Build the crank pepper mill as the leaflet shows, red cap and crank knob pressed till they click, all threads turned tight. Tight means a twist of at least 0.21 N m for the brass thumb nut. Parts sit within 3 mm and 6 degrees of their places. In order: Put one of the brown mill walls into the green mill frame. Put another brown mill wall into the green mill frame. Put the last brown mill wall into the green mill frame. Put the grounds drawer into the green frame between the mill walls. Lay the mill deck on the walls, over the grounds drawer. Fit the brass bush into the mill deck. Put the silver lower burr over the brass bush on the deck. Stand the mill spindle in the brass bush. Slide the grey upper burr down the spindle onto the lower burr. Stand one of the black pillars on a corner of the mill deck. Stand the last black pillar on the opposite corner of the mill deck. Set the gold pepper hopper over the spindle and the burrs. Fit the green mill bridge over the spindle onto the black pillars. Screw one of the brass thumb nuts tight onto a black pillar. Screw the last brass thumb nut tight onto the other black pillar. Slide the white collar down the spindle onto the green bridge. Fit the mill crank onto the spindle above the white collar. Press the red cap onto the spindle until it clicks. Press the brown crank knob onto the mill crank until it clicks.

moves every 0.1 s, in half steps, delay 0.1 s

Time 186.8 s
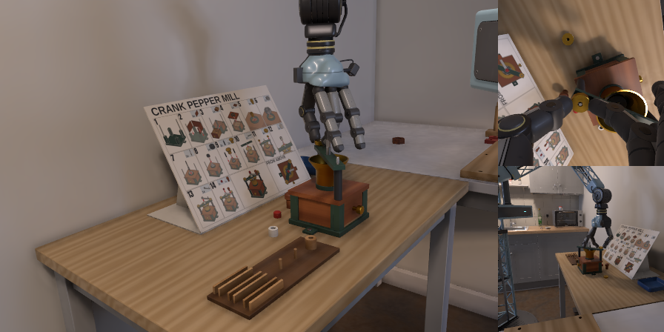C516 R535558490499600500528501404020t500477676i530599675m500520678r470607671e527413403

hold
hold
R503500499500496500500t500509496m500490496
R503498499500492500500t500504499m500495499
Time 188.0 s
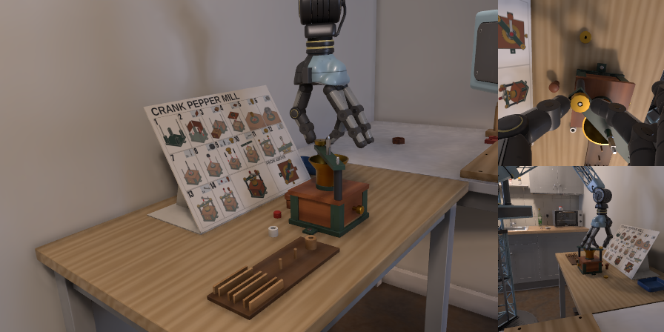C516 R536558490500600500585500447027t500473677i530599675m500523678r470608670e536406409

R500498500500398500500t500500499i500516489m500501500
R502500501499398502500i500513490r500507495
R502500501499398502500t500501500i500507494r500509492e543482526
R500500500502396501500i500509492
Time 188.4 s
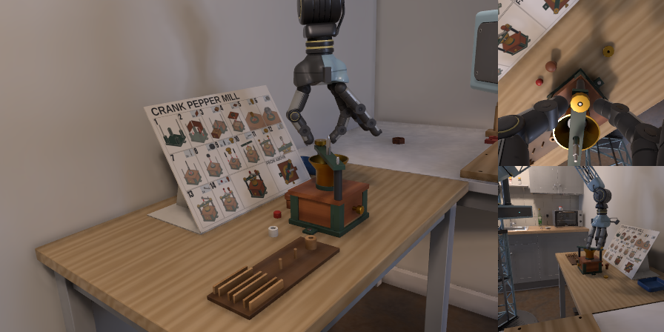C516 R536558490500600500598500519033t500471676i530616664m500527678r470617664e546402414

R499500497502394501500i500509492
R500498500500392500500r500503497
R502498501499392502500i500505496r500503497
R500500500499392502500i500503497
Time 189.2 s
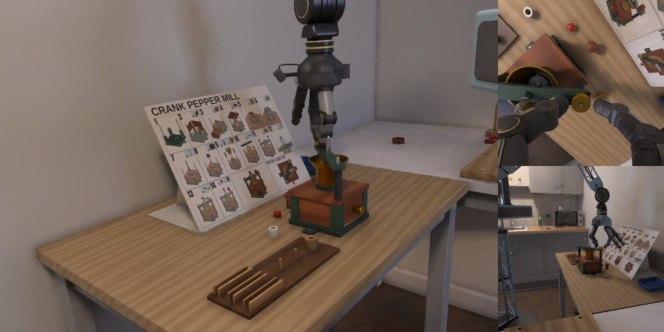C516 R535558490500600500479500598032t500471676i530625657m500527678r470618663e566397426

R500500500500388500500
R501500498499388502500r500505496
R501500498499388502500
R503500499500390500500
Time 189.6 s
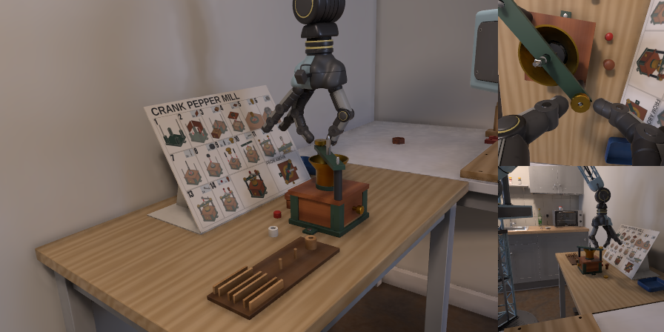C516 R535558490499600500413499550032t500471676i530625657m500527678r470616665e577397432

R500498500500392500500r500505496
R498500499500392500500r500505496
R500500500500392500500
R503500499500394500500
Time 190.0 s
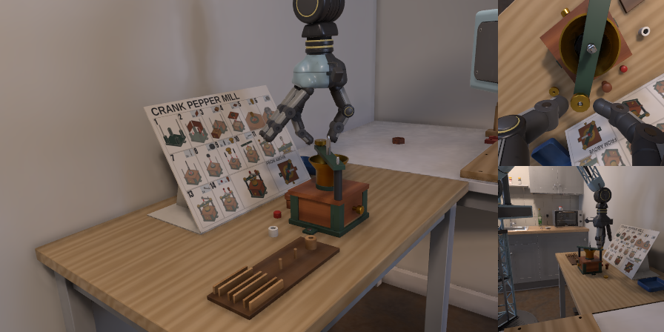C516 R535558490499600500404499471032t500471676i530625657m500527678r470622660e588399438

R500500500500396500500
R501500498500398500500
R500502500499398502500
R502500501499398502500
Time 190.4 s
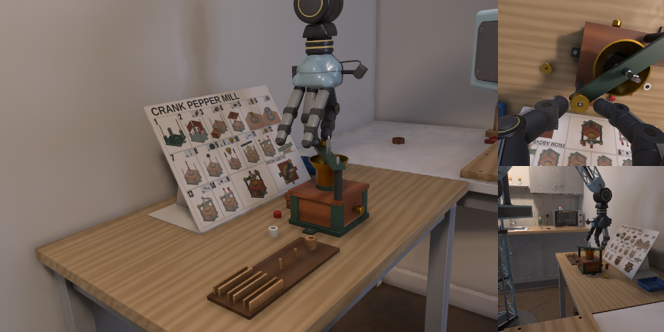C516 R535558489500600500460500408032t500471676i530625657m500527678r470625657e601404444

R502500501500400500500
R501500498500402500500
R499500497500402500500
R502502501500404500500
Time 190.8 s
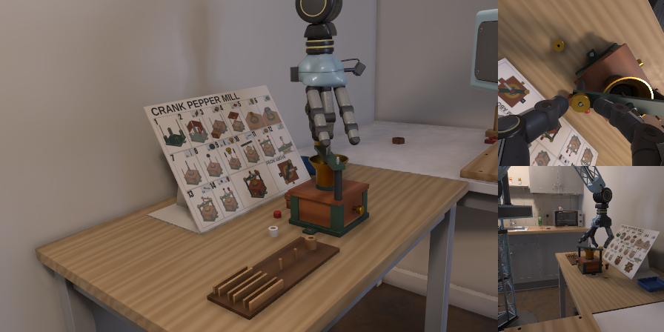C516 R535558489500600499523500403032t500471676i530625657m500527678r470625657e608408448

R502500501500424500500
R500500500500460500500
hold
hold
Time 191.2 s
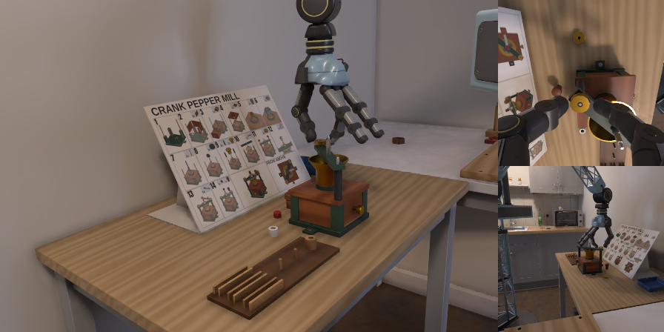C516 R536558490500600500570500428032t500471676i530625657m500527678r470625657e614412451

hold
R500500500501506503500t500503500m500497500
R500500500501510503500t500504500m500495500
R500500500500524500500t500504500m500495500
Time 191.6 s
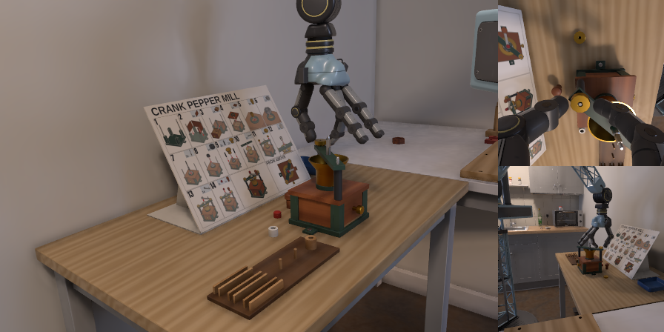C516 R535558490499600500569500427031t500472676i530625657m500526678r470625657e614412451

R500500500498542499500t500504500m500495500
R500500500500566500500t500501500m500498499
R501500498500586500500t500504499i500497502m500493498r500497503
R499500497500596500500t500507497i500493506m500488495r500493506
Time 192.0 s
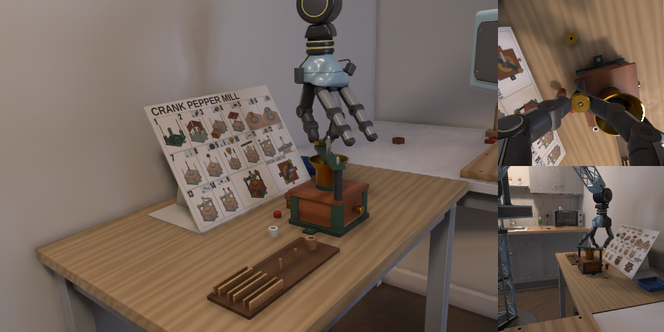C516 R535558490499600500544500410024t500475676i530625657m500522678r470625657e611410449

R498500499500598500500t500508497i500493506m500487495r500493506
R500500500498600499500t500510497i500492506m500487496r500492506
R500498500498602499500i500492506m500488496r500492506
R500500500500604500500i500492506r500492506
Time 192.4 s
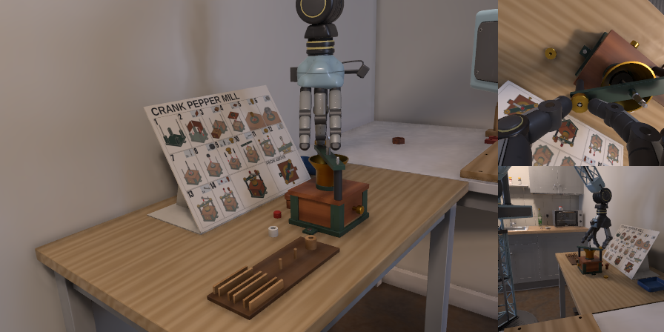C516 R535558489499600500474499403020t500476675i530617663m500519677r470618663e601404445

R500500500500604500500i500492505r500492505
R500500500500604500500i500492505r500492505
R500500500498606499500i500492505r500492505
R500500500498608499500i500492505r500492505
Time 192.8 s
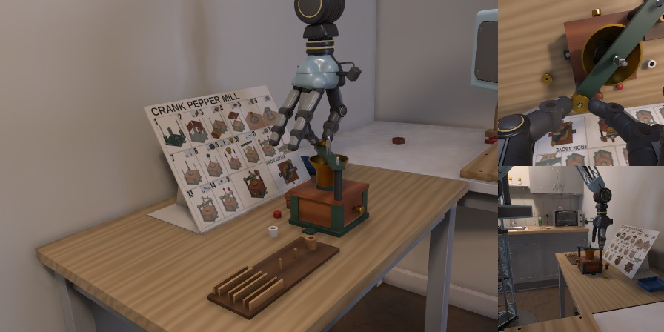C516 R535558490499600500410499457019t500477675i530607670m500519677r470607670e589399438

R500500500500608500500i500492504r500492504
R503500499500608500500i500496502m500488496r500496502
R503500499500608500500e443492469
R502500501498612499500t500508498i500498501r500497501
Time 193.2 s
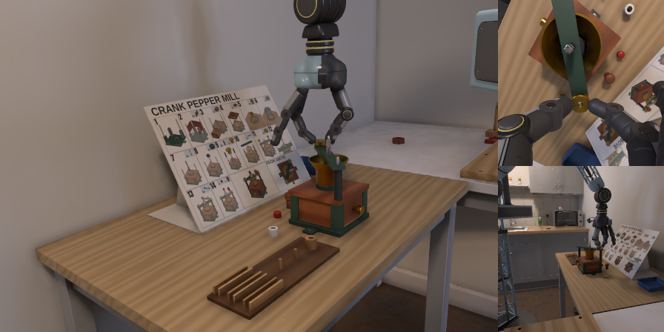C516 R535558490499600500403499525019t500477675i530599675m500520677r470599675e581398434

R500500500498614499500
R501500498500614500500
R501500498500614500500
R501500498498614499500
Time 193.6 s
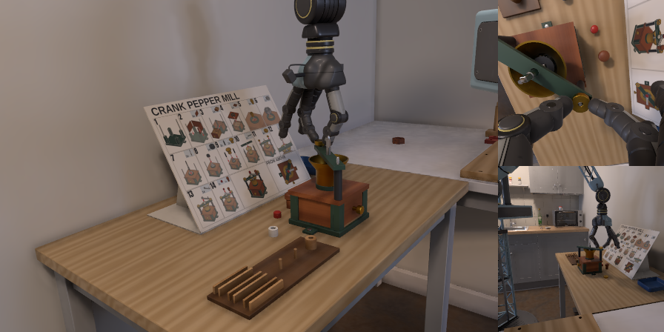C516 R535558490499600500462499593019t500478676i530597676m500520678r470596676e567397427

R503500499498614499500t500505498i500500499m500491497r500502499
R501500498500612500500t500503499i500505497m500494498r500506497
R501500498501610498500i500509495r500509495
R501500498498608499500i500510495r500510495
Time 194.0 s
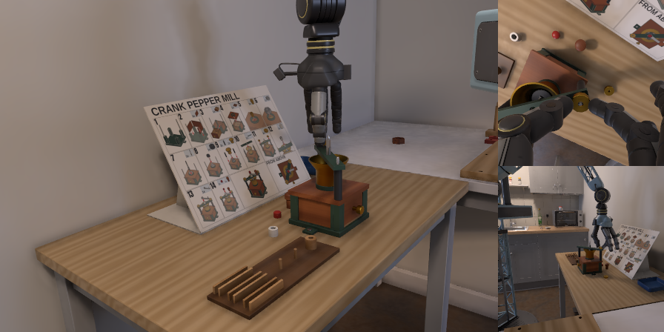C516 R535558490499600500534501594020t500477676i530597675m500520678r470598675e559398422

R501502498498608499500i500508496r500508496
R501502498500608500500i500505497r500506497
R501500498501606498500i500503498
R501500498498604499500
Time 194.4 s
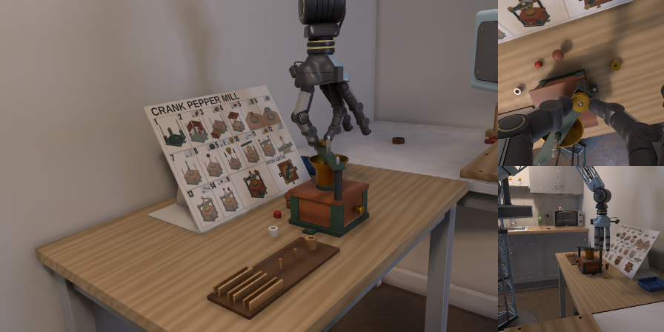C516 R536558490499600500595501532020t500477676i530608669m500520678r470609669e547401415

R500502500498602499500
R500502500500600500500
R501500498501598498500
R501500498501598498500e451528469
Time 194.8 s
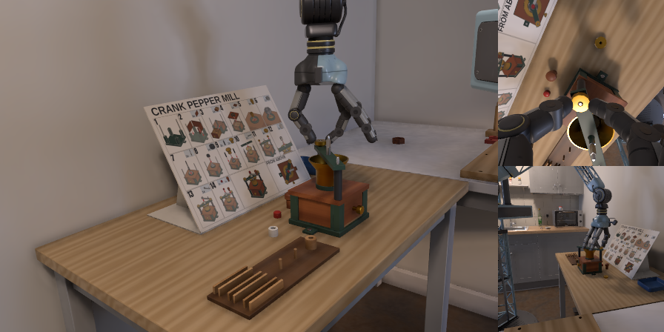C516 R536558490499600500595501468020t500477676i530609669m500520677r470610669e540404411

R500502500498596499500
R500502500498596499500
R502500501500594500500
R500500500500568500500
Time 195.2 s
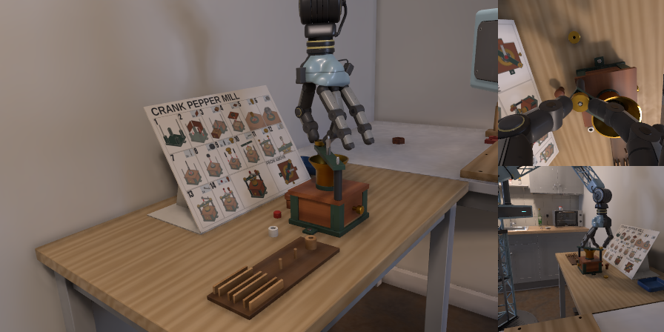C516 R536558490499600500543500410020t500477676i530609668m500520677r470610669e529411404

R500500500500530500500
hold
hold
R502502501500496500500i500501499m500495499r500501499
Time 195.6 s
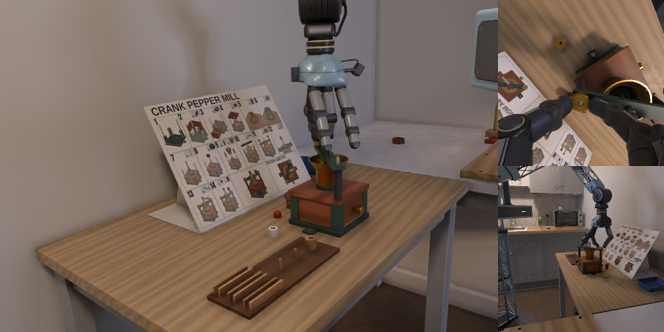C516 R535558490499600500522500402020t500477676i530609668m500519677r470610669e528412403

R502502501500492500500t500502499i500501500m500498499
R503500499500480500500t500499500i500500501m500501500r500500501
R503500499500464500500i500499500
R502500501500440500500t500499500m500501500r500499501e517488511
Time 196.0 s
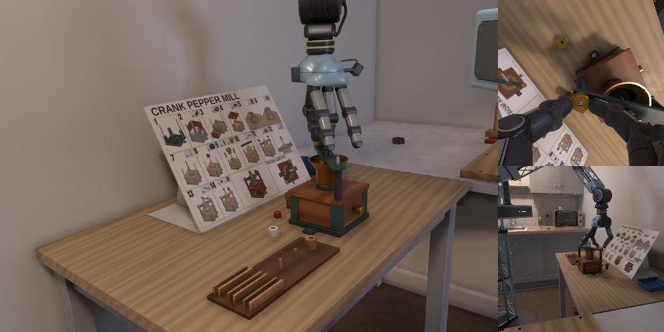C516 R536558490499600500532501405021t500476676i530611668m500520677r470611668e529411405

R500500500500418500500t500499500i500499500m500501500
R498500499500406500500t500498500m500502500
R500500500502402501500t500495500m500504500
R502500501502400501500m500504500
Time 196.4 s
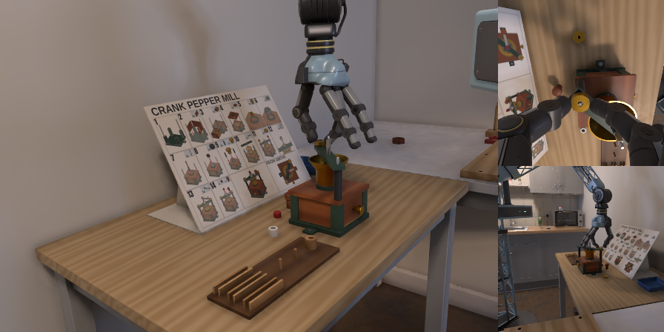C516 R536558490499600500580500440025t500474676i530610668m500522678r470609669e536406409

R501500498500400500500t500497500i500502499r500502498
R500498500500400500500t500499500i500508494r500508494
R500498500500400500500i500511492r500512491
R502498501500398500500i500511491r500512491
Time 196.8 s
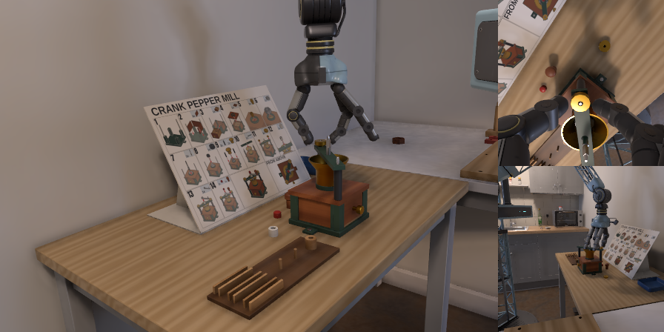C516 R536558490500600500600500510032t500471676i530613666m500526678r470613666e545402414

R500500500500394500500i500508494r500508493
R500502500499406502500i500505496r500504496
R500500500499444502500r500502498
Ri500501499m500501501r500505496
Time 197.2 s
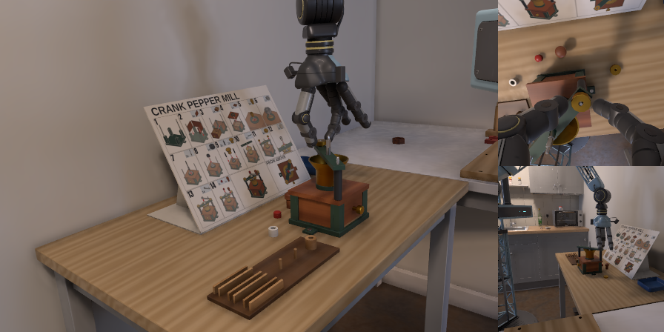C516 R535559490500600500574500568032t500471676i530624658m500526678r470621660e552399419

Rr500505496
Rr500504496
Rt500502500m500498500r500501499
R502500501500506500500t500505500m500494500
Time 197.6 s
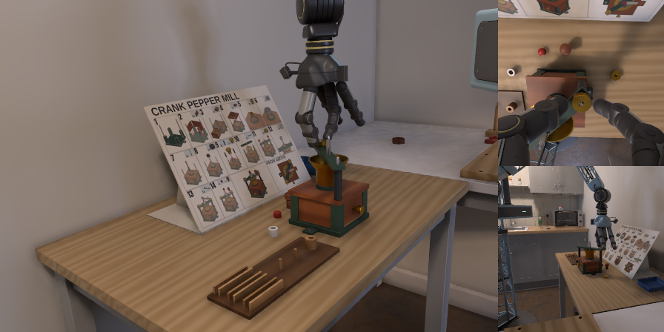C516 R535558490499600500568501574033t500471676i530623659m500527678r470624658e554399419

R502500501502514501500
R500500500500528500500t500505500m500494500
R501500498500546500500t500501500m500497499
R500500500500568500500t500505498i500499500m500492497r500499500
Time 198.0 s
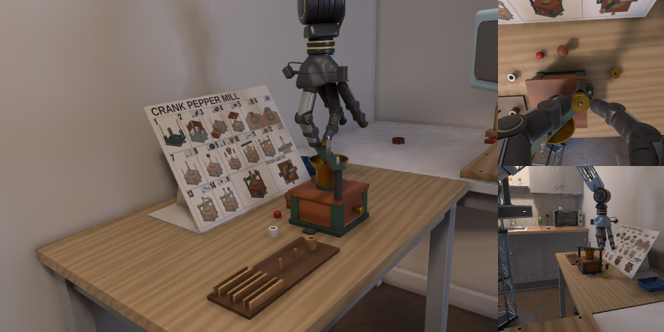C516 R536558490499600500575501566024t500475676i530623659m500522679r470623659e553399419

R500500500500584500500t500508497i500496504m500487495r500496504
R500500500500592500500t500509497i500492506m500486495r500492506e451518469
R501500498500592500500i500492506m500488496r500492506
R499500497501592498500t500504499m500495498
